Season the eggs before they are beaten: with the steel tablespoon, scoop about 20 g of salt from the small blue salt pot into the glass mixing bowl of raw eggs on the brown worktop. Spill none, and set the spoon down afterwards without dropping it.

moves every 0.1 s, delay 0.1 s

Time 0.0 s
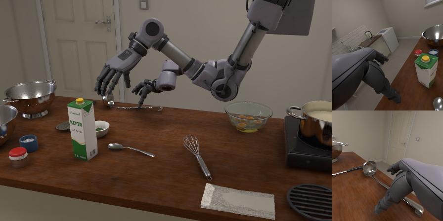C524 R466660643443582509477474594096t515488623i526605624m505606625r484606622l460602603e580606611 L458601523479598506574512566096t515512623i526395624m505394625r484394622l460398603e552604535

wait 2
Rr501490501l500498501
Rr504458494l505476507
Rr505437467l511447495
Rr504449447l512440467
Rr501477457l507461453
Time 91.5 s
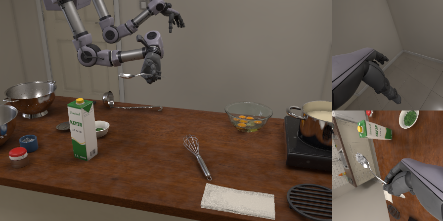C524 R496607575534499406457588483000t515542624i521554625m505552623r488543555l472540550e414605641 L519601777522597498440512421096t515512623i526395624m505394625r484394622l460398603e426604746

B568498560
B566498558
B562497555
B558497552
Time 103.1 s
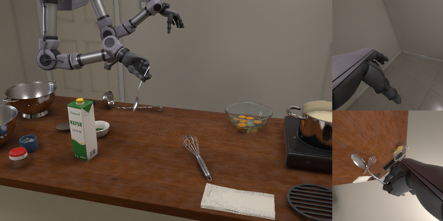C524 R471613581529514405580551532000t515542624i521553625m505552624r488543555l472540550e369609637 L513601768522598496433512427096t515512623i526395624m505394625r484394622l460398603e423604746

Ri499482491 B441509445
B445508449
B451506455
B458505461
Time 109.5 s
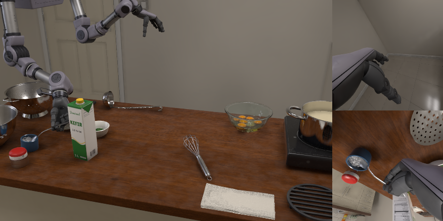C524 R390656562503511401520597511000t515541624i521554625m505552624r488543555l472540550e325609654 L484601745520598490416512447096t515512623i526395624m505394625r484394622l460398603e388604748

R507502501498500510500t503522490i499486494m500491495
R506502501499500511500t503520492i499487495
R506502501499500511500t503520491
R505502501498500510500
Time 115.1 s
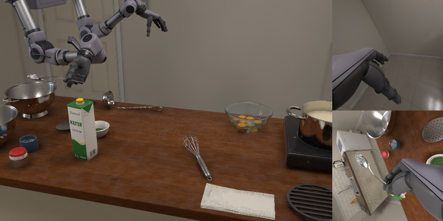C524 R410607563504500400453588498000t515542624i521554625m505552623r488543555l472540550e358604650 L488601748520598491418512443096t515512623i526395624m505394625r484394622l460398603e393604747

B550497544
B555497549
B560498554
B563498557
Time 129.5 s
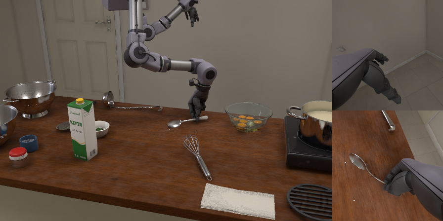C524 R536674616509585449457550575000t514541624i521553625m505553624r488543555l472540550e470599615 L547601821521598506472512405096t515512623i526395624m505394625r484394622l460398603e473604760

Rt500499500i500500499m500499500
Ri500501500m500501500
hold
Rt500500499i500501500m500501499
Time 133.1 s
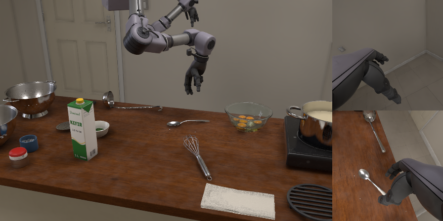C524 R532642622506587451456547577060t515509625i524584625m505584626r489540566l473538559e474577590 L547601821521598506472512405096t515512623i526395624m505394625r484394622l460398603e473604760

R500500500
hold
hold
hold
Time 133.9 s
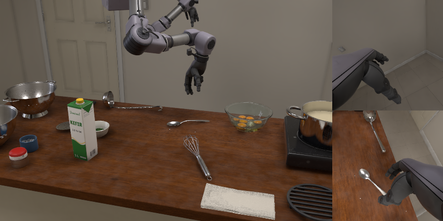C524 R532642622506587450456547577060t515509625i524584625m505584626r489540566l473538559e474577591 L547601821521598506472512405096t515512623i526395624m505394625r484394622l460398603e473604760

hold
hold
hold
hold
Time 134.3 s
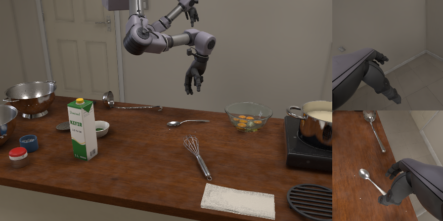C524 R532642622506587450456547577060t515509625i524584625m505584626r489540566l473538559e474577591 L547601821521598506472512405096t515512623i526395624m505394625r484394622l460398603e473604760

hold
hold
hold
hold
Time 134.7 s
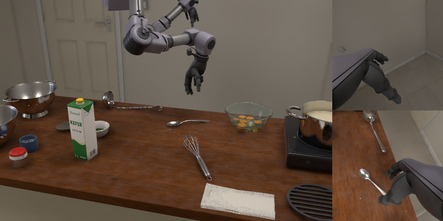C524 R532642622506587450456547577060t515509625i524584625m505584626r489540566l473538559e474577591 L547601821521598506472512405096t515512623i526395624m505394625r484394622l460398603e473604760

done
